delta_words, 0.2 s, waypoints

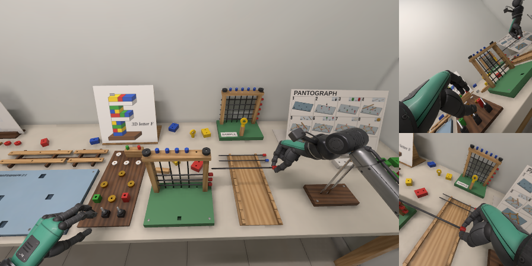R 256 446 360, -29 95 -11, -1 11 99, 1, tips 15 35 124, 16 58 125, 6 45 63, -10 43 56, -22 42 51. L -305 481 197, 34 66 67, -31 75 -58, 36, tips 19 -16 126, 21 -67 126, 4 -67 125, -9 -33 68, -20 -33 62. Base. Head 0 35. Camera 1354, 0 64 77, 100 0 0

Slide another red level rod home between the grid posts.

R left 8 up 1 near 1 tipaway 0 close 1t501510496i502489496m500500500r500500500l500500500 L right 0 tipaway 0 open 1t499500500i500500500r500500499l501500500 B500500500 E504501
